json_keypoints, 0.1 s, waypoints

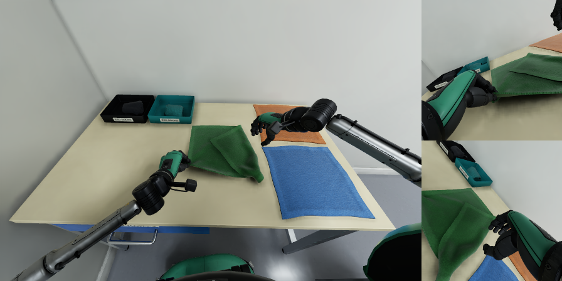R 480 -247 929, 8 6 -99, 96 28 9, 37, tips 15 21 124, 21 73 125, 4 74 125, -13 75 122, -27 78 109. L 455 26 844, 37 -35 -86, -91 3 -41, 0, tips 15 -46 125, 23 -54 127, 2 -49 126, -12 -47 121, -28 -49 109. Base. Head -8 42. Camera 122 -12 1330, 67 -10 -73, -14 -99 1
{"right": {"points": [470.4, -254.2, 1048.4, 452.5, -254.7, 926.3, 507.2, -238.8, 931.6], "thumb": [15.2, 21.4, 123.8], "index": [21.2, 73.3, 125.3], "middle": [4.0, 74.1, 124.9], "ring": [-12.7, 75.1, 121.6], "little": [-27.0, 77.5, 109.4]}, "left": {"points": [410.6, 68.2, 947.2, 446.2, 26.7, 839.9, 464.4, 26.1, 848.1], "thumb": [14.6, -46.0, 124.6], "index": [22.8, -54.4, 126.9], "middle": [2.2, -48.9, 126.1], "ring": [-12.3, -47.2, 121.4], "little": [-27.7, -48.5, 108.7]}, "base": [0.0, 0.0, 0.000], "head": [-0.138, 0.732]}

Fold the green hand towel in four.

{"right": {"points": [483.7, -236.8, 1047.3, 464.1, -240.8, 925.3, 519.9, -219.6, 930.3], "thumb": [15.1, 19.3, 124.3], "index": [20.7, 74.8, 125.3], "middle": [4.0, 75.2, 124.9], "ring": [-12.7, 75.0, 121.6], "little": [-27.1, 78.2, 109.4]}, "left": {"points": [408.4, 69.9, 946.5, 442.9, 28.4, 838.9, 461.7, 27.7, 847.1], "thumb": [21.2, -88.1, 99.3], "index": [17.9, -25.8, 112.4], "middle": [5.7, -35.3, 118.4], "ring": [-12.2, -47.4, 121.4]}, "base": [0.2, 0.2, 0.000]}
